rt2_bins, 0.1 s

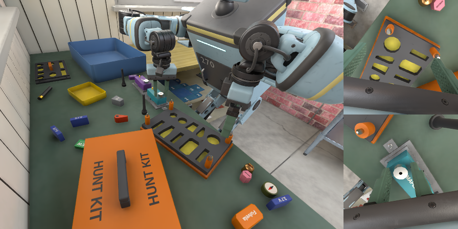R 414 -7 63, 0 0 -100, 92 -39 0, 33. L 382 314 138, -1 1 -100, 87 49 0, 110. Base. Camera 728 496 419, -48 -62 -62, -83 56 7

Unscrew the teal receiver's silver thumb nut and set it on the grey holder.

0 128 128 128 128 128 88 178 128 128 128 128 128 128 0 128 128 128
